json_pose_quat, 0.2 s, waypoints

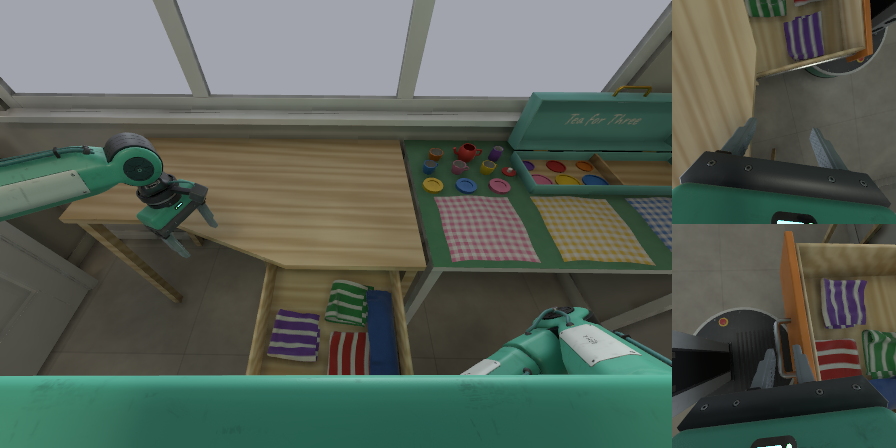R 149 0 730, 19 48 -86, 98 1 22, 26. L 476 308 910, -6 -13 -99, -91 42 0, 79. Base. Head 0 52. Camera 129 1 1402, 61 0 -79, 0 -100 0
{"right": {"position": [0.149, 0.000, 0.730], "rotation": [0.101, -0.658, -0.704, -0.248], "gripper": 0.026}, "left": {"position": [0.476, 0.308, 0.910], "rotation": [0.061, 0.536, -0.841, 0.039], "gripper": 0.079}, "base": [0.000, 0.000, 0.000], "head": [-0.002, 0.907]}

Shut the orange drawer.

{"right": {"position": [0.143, 0.008, 0.715], "rotation": [0.033, -0.671, -0.710, -0.212]}, "left": {"position": [0.476, 0.309, 0.910], "rotation": [0.060, 0.531, -0.844, 0.038]}, "head": [-0.005, 0.907]}
